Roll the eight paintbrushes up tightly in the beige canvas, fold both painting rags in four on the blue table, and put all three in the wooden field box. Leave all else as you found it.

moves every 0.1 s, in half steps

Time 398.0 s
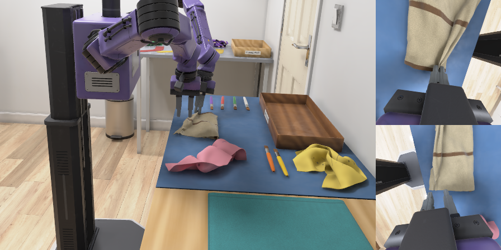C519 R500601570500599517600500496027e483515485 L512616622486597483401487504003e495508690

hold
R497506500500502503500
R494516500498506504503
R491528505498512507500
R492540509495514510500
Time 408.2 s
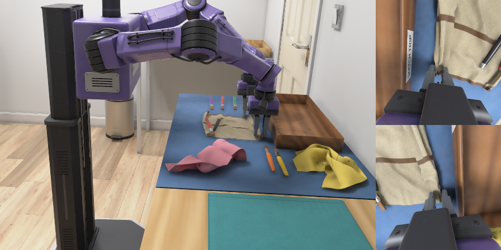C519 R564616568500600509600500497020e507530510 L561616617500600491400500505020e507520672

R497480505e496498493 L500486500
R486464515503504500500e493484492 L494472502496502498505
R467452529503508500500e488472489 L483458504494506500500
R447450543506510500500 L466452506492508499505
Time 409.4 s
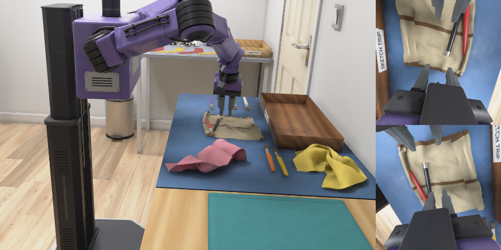C519 R537606591501599514599502484020e504518513 L540608621500597478401503515042e497511691

R451530538507508502500 L466532506492506499500e494516527
R472526522 L481524503494504500500
hold
hold
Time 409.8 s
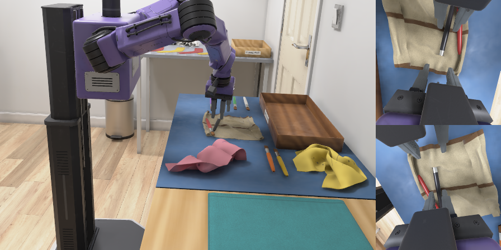C519 R530611596500598517598503481020e505518516 L535613622500597474402505518045e496513694

hold
L500500500
hold
R500502500
R500508500 L502506499
R500516503 L500512497
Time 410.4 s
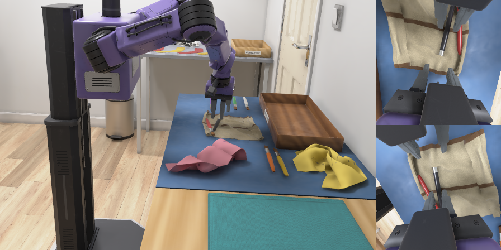C519 R530611596500598517598503481020e505518516 L535613622500597474402504517045e496514694

R500524503 L500520497
R501530504e509518508 L500524497
R501530504e509520508 L500524497
R501526504500502500500 L500520497
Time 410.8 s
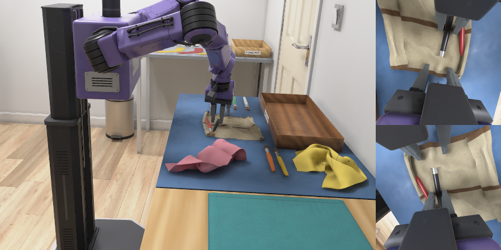C519 R530615597500598517598503481020e507521517 L535616621500597474402504517045e498515693

R500516503 L500512497
L499506498
R500502500
hold
hold
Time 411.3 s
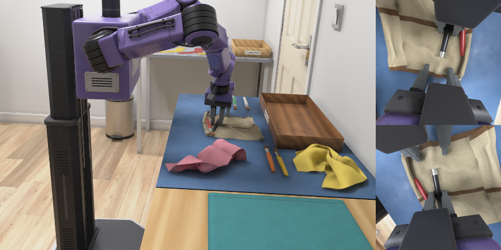C519 R530618597500598517598503480020e507522518 L535618621499597474402504518045e498516692

hold
R500500500500500500497
hold
R500500500500500500497
hold
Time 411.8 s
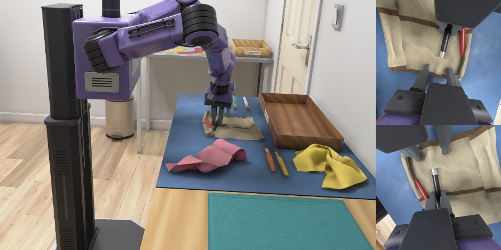C519 R530618597500598517598503480014e507522518 L535618621499597474402504518045e498516692

R500500500500500500497
hold
R500500500500500500497
hold
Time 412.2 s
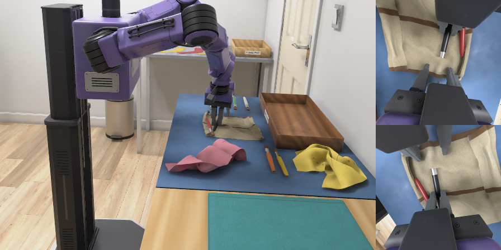C519 R530618597501598517598503480013e507522518 L535618621499597474402504518045e498516692

hold
hold
hold
R502500496500498500500
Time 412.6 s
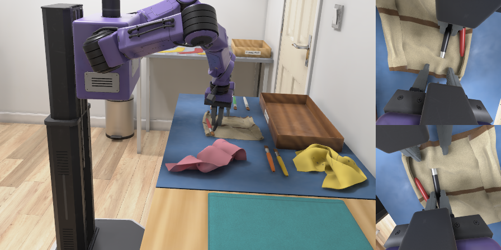C519 R530618597501598517598503480013e507522518 L535618621499597474402504518045e498516692

R502498490497496500500
R501498483496494498500
R500496476494490500500
R501496470494490500500
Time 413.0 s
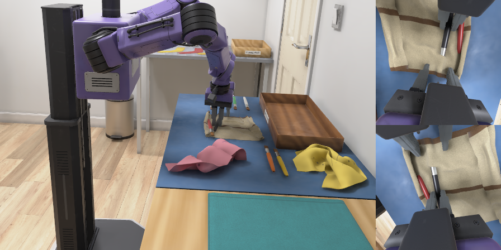C519 R530617594500599515599502484013e507521517 L535618621499597474402504518045e498516692

R501494467494488500500
R502494466494490500500
R502494466494490500500
R504494465496492498500e490502474
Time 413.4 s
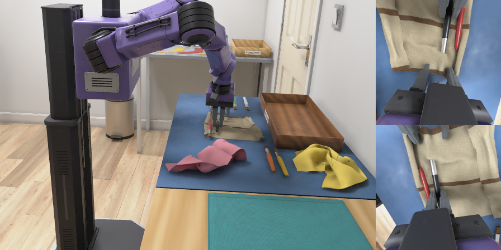C519 R530616589500599513599501489013e505520514 L535618621499597474402504518045e498516692

R504494465496490498500
R504494465497492500497
R505496466497492500500
R505496472497494500500
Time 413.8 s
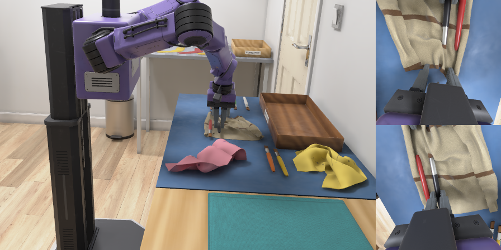C519 R531615583500599511600500495013e504521509 L535618621499597474402504518045e498516692

R504498480
R504498489
hold
hold
hold
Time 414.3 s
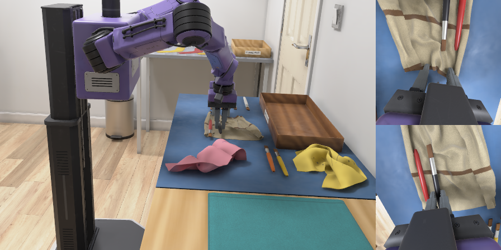C519 R531615581500599510600500496013e503520507 L535618621499597474402504518045e498516692

R501498492
R500496482502500499500
R501492470503500500500
R502486466
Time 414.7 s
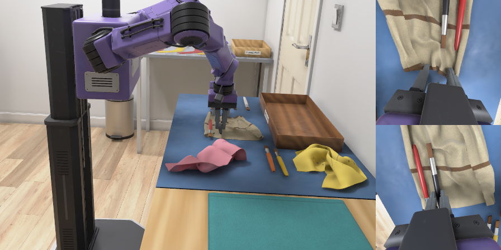C519 R531614578501599511600500496012e501520504 L535618621499597474402504517045e498516692

R504482465503500500500
R505478466503500500500
R505476472503500500500
R504478480503500500500e482506470
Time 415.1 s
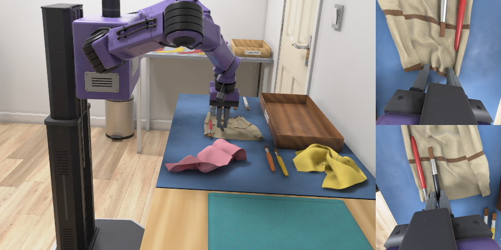C519 R532610572501599513600500496012e497519498 L535618621499597474402504518045e498516692

R504486489e490506482
Re495504491
hold
hold
hold
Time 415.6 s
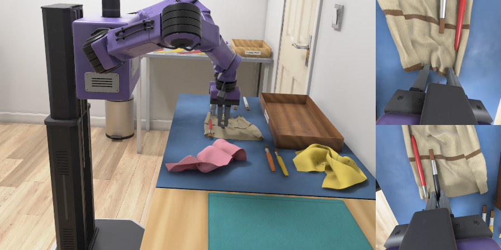C519 R532609571501599514600500496012e496520496 L535618621499597474402504518045e498516692

R506494495 L500502500
R511486485 L500494500
R524478466503500500500 L497482497
R533472450 L493470492
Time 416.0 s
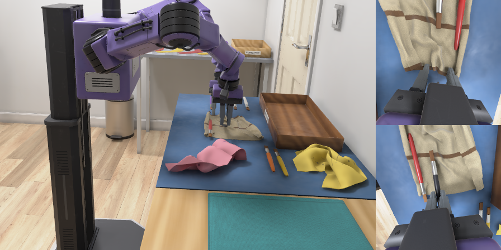C519 R535606568500599514600500496012e495520495 L535616621499597474402504517045e498515692

R540474433 L487462488502498499500
R545478424 L481462482506494500497
R545488418500500500497 L477468477507490502500
R546494415e475520466 L474474473510488502495
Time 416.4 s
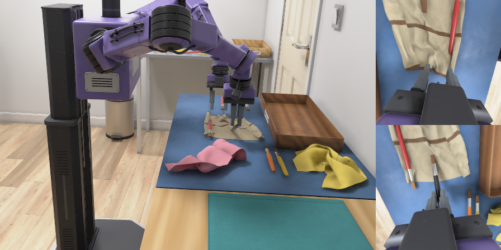C519 R542603557500599515600500496012e490521489 L533611618500597476401504515042e496510690

R544500414e480528467 L471482470510488502500
R544506414503500500500e479526470 L470486465510488502495
R543514415e485526476 L468492464511486504500
R541522416 L470498465511486504495
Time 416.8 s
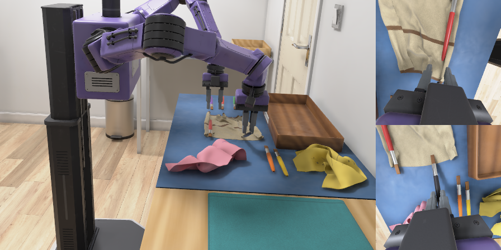C519 R549604543500599516600500496011e487525483 L528608613501598482400502507033e496504682

R540532421 L471504467513486502500
R538540425500500500497 L475508469511486501496
R526532448 L483506478
R513518473
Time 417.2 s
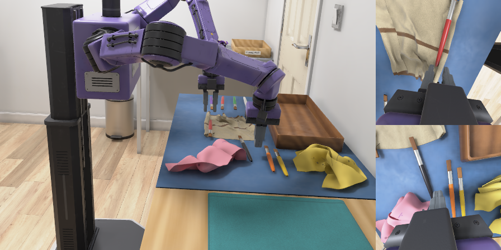C519 R556610530499599517600501497000e486529482 L523609607501599489400501499024e496500672

hold
hold
R498498501500500500500
R500500500
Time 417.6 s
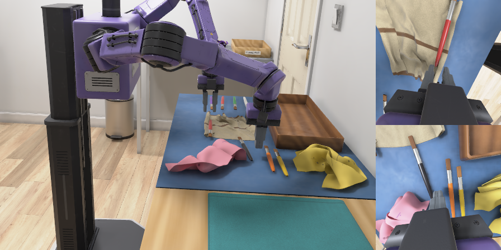C519 R556610529500599517600501497000e486530482 L523609607501599489400501499024e496500671

hold
L500500500500500500497
R497496508 L500500503
R493492517497500500508 L501500504500500500496
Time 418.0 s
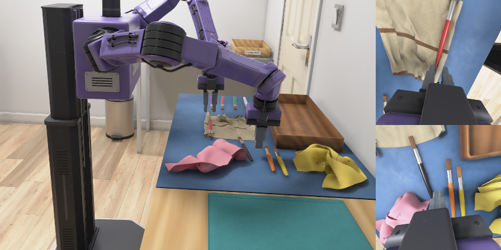C519 R556610529500599517600501497000e486530482 L523609607501599489400501499021e496500671

R482488534494500500500 L504500510
R471484552493502501509 L506500516503500500497
R456486565493502501500 L507500520
R447486570493502501503 L506500522503498500500
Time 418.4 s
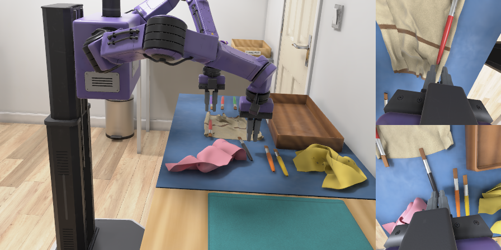C519 R551608538500599513600501496011e487526483 L524609609501599490400501499017e496500672

R438492569493500501500 L507500523
R436494569493500501503e506480513 L507500523503498500496
R434498568493500501500 L508500522
R433500566493502501503 L508500522
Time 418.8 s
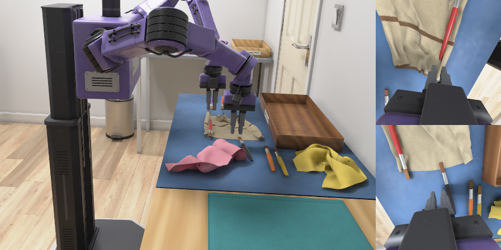C519 R540607550500600508600500495017e488522486 L525609613501600491400500498013e495500674

R432504565494502500500 L508500522501500502500
R430508563493502501504 L507500523501500502497
R431514560493500501500 L507500520503498500500
R434520555493500501503e527482543 L507500520503500500500
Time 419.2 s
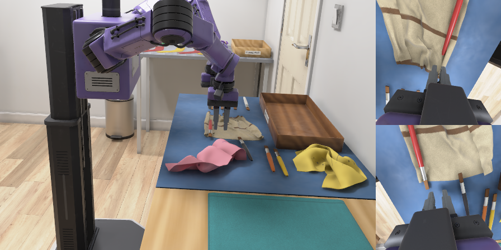C519 R528608560500600504600500494024e491518491 L527609617500600492400500498010e495500677

R447524543493500501500e526490536 L507500518503500500500
R463526527493502501500e523498530 L506500513
R481520514 L504500507
hold
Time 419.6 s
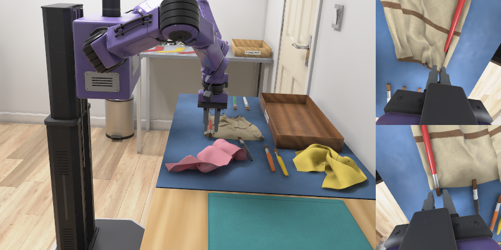C519 R522612565500600500600500494024e495516497 L528609619500600493400500498010e495500678

hold
hold
R498510501
R498520501
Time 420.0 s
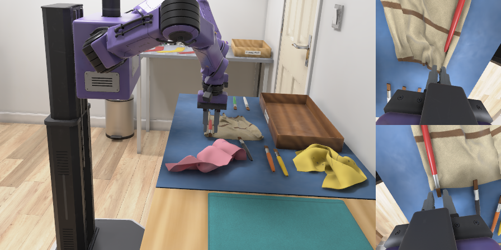C519 R522613565500600500600500493024e495516497 L528609619500600493400500498010e495500678

R500528503
R501528502
hold
R500510500
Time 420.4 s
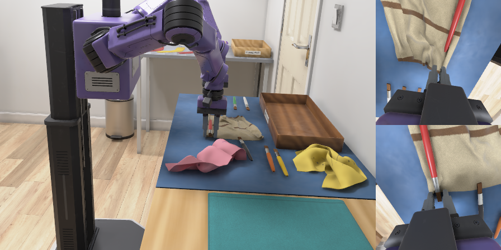C519 R522617565500600500600500493024e497518498 L528609619500600493400500498010e495500678

hold
hold
hold
R500500500500500500495
hold
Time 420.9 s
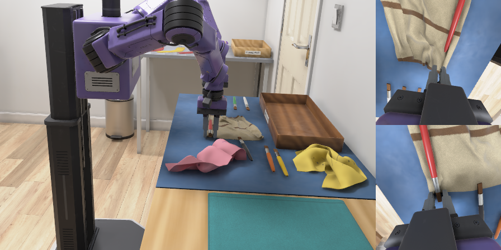C519 R522618565500600500600500494022e497518498 L528609619500600493400500498010e495500678

R500500500500500500495
hold
R500500500500500500496
hold
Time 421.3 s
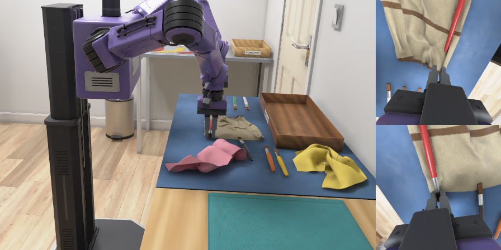C519 R522618565500600500600500493011e497518498 L528609619500600493400500498010e495500678

R500500500500500500497
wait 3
R503494497
R509486495502500499500
R518472490504500499500
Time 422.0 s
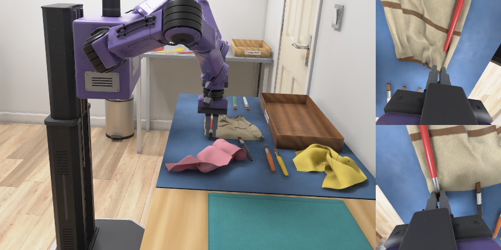C519 R523616565500600501600500494011e497518498 L528609619500600493400500498010e495500678

R528462484507500499500
R544462472510500499500e473510460
R559468462510500499500
R567480452
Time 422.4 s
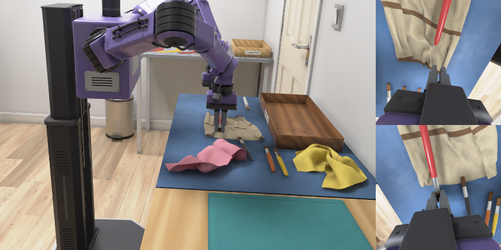C519 R531610560500600506600500494011e492519492 L528609619500600493400500498010e495500678

R570488447
R572494443
R571496441500500500500
R568498438e498522489
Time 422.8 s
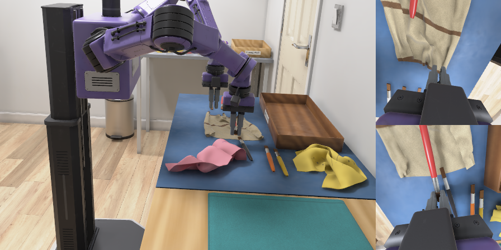C519 R543609551500600507600500494011e491521489 L528609619500600493400500498010e495500678

R564498434
R559498428
R549498423
R540500418
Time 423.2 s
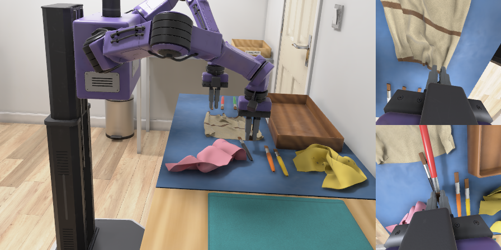C519 R553609539500600507600501494011e490525487 L528609619500600493400500498010e494500678

R527502413
R520508411497500500500
R513512409e475522471
R512516410
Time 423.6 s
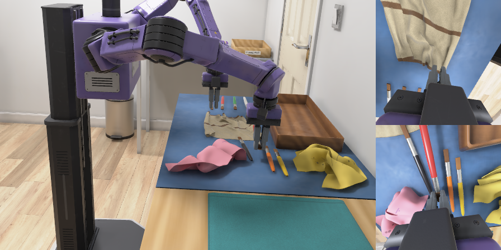C519 R556610523500600506600501494011e487527483 L528609619500600493400500498010e494500678

R509522413497500500500
R506532428
R502540445494500500500
R501536467
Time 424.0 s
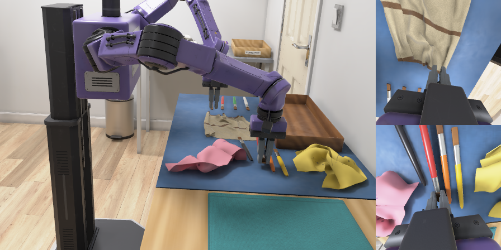C519 R557616512500600504600501494011e485531480 L528609619500600493400500498010e495500678

R501526483
R501516492
R500508497
hold
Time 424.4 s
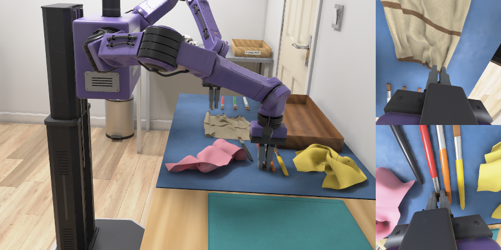C519 R558619510500600504600500494011e485532480 L528609619500600493400500498010e495500678

hold
R500498500500500500511
hold
hold
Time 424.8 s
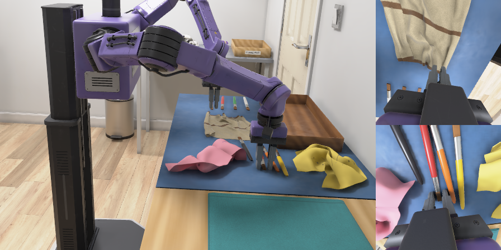C519 R558618510500600504600500494022e485532480 L528609619500600493400500498010e495500678

R500500500
R498498501
R498490504
R498478510
R497458527
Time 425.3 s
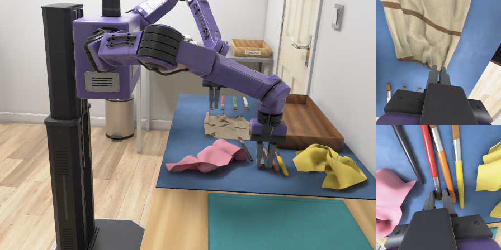C519 R557616511500600504600500494022e485531480 L528609619500600493400500498010e495500678

R490444546498500501500
R482440571e504472510
R475446590497498503500e509472516
R472460602
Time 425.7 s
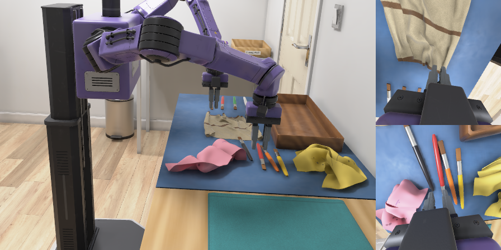C519 R554607523500600502600501494022e485527481 L528609619500600493400500498010e495500678

R469472607498498501497
R464486611
R461494611500500503500
R460500612e534480542
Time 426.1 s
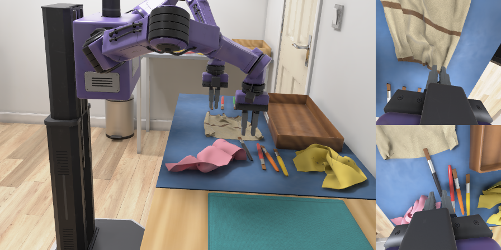C519 R548604541499600501600501495019e489521487 L528609619500600493400500498010e494500678

R460506609500500503496
R458512611
R457518606
R454522606500498500500e540490561 L502506496503502500500
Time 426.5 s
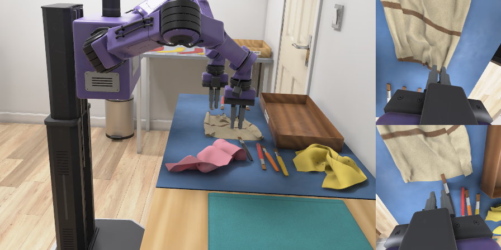C519 R541606560498600501600502495015e495518496 L528609619500600493400500498010e495500678

R453528602498498501500e540496564 L502512490504504502504
R452532595e538502562 L505518485508506503500
R457534582500500503497 L507522481508508503500
R464530563501500502500 L507522481508508503500
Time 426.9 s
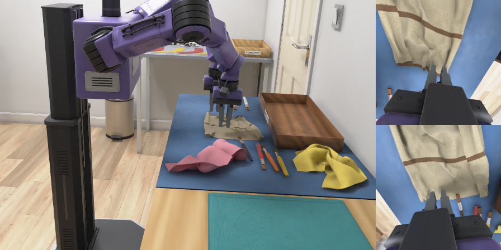C519 R533612575497600500600503495012e502518507 L529612617498600497400498501014e497502674

R473522539 L506520482507508502500
R486512520 L504512489
R492506507 L502506493503504500500
hold
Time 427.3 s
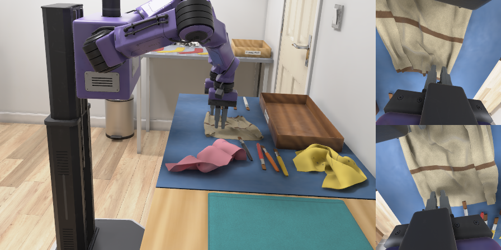C519 R531614579497600500600503495012e504518511 L529614615497600500400497505014e500504670

L500500500
hold
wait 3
R500508500 L500508500
R500518500 L500516500
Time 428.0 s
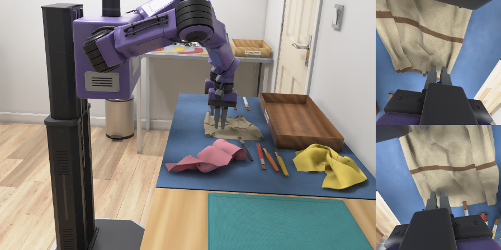C519 R531615579497600500600503495012e504518511 L529615615497600500400497505014e500504669

R500524500 L500524500
R500524500 L500526500
R500518500
hold
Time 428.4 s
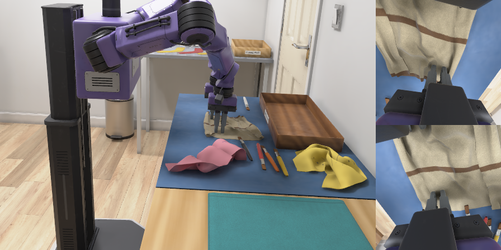C519 R531619579497600500600503495012e505520512 L529619615497600500400497505014e501506668

L500502500500500500497
R500500500 L500500500500500500508
hold
L500500500
hold
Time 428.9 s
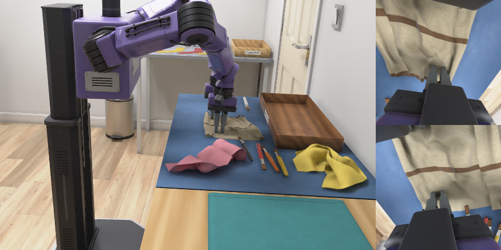C519 R531619579497600500600503495012e505520512 L529619615497600500400497505012e501506668

hold
R496500501500500500510 L496500501500500500510
R490500501498500501520 L490500501500500503520
R486500502 L486500502
